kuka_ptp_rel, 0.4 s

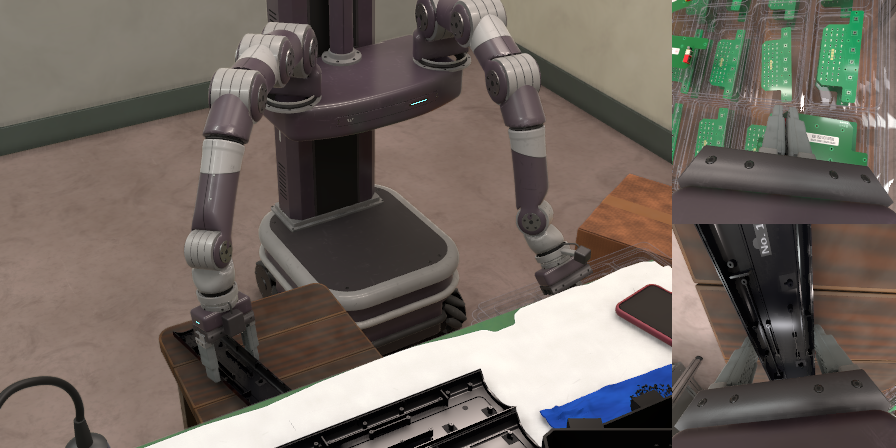R joints 42 74 2 63 14 35 -64, 489 -528 443, 18 3 -98, -19 98 0, 71. L joints -8 76 24 59 49 -21 130, 617 171 352, 58 20 -79, -3 -96 -26, 7. Torso joints 374. Camera 1667 -945 1547, -74 39 -55, 48 88 -2

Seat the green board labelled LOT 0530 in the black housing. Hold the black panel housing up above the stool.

R: PTP_REL {A1 -1.18, A2 -5.40, A3 1.44, A4 5.83, A5 -1.05, A6 -3.31, A7 10.61}
R: GRIP(61.0)
L: PTP_REL {A1 -0.01, A2 0.04, A3 -0.06, A4 0.01, A5 0.09, A6 0.01, A7 -0.09}
L: GRIP(0.0)
